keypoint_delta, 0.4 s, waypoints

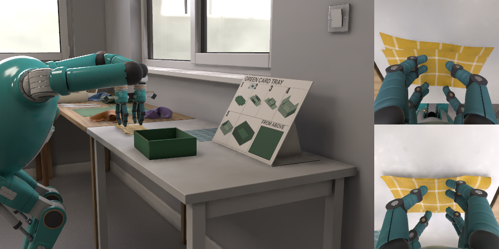R -297 326 1980, 4 100 2, -40 0 92, 35, tips 0 -27 145, 12 26 147, -12 25 147. L -227 325 2012, -4 100 -2, 39 0 -92, 35, tips 0 27 145, 12 -26 147, -12 -26 147. Base. Camera 365, 0 17 99, 100 1 0

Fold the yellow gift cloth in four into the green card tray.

R501521501505501498501500506t500500500i500500500m500500500 L500522500499499493496500501t500500500i500500500m500500500 B500500500
